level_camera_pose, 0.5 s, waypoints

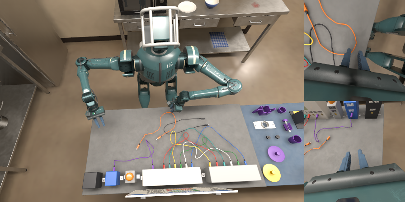R -361 987 320, 22 77 -60, -94 0 -35, 22. L 128 1087 473, -31 95 -2, -6 0 100, 22. Base. Camera 1159, -2 89 45, 100 2 0
R410747330522577440406500465022 L532772368469595498494500600022 B500500500

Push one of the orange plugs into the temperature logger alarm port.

L521771334448581473453499588022
